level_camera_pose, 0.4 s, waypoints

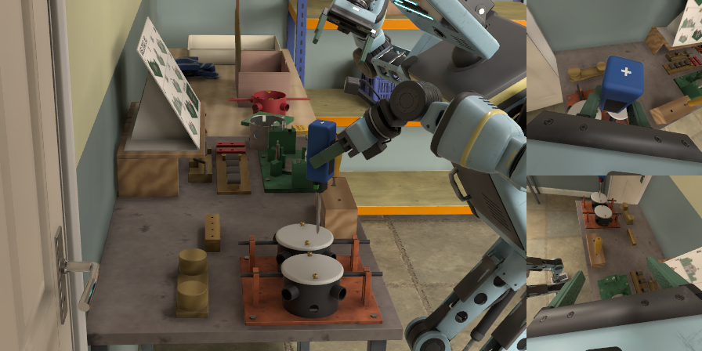R 192 460 2009, -31 64 -70, -92 -40 4, 110. L 119 534 1460, -71 62 34, 44 0 90, 42. Camera 1630, 1 37 93, 100 -2 0
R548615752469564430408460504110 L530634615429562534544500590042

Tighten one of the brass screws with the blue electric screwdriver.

L527635595422561513517501599031
